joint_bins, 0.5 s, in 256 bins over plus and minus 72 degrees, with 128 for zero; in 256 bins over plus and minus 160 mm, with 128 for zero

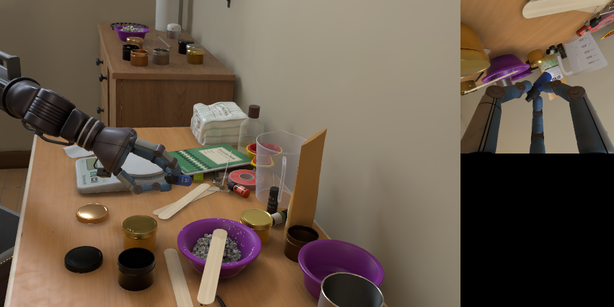R joints 14 143 143 54 -44 -99, 961 -83 797, 83 37 -41, 6 67 74, 21, tips 0 -19 146, 14 8 145, -17 11 146. Torso joints 417. Camera 1404 -757 1203, -40 83 -40, 88 47 10

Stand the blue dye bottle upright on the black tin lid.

131 113 113 77 146 103 34 128 128 128 128 128 128 128 128 128 128
